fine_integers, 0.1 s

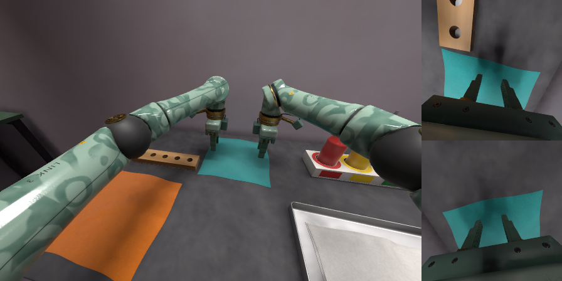R 676 -88 899, 0 0 -100, -100 4 0, 43. L 681 92 900, 0 0 -100, 100 -3 0, 42. Base. Camera 226 17 1234, 81 16 -57, 20 -98 0
67589,-8790,89880,-21757,22627,55,4288,68092,9244,90046,-22573,-21802,-51,4211,0,0,0

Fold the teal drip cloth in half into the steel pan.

67599,-8697,88235,-21759,22608,41,4288,68164,9253,88314,-22553,-21962,-81,4211,21,24,-1
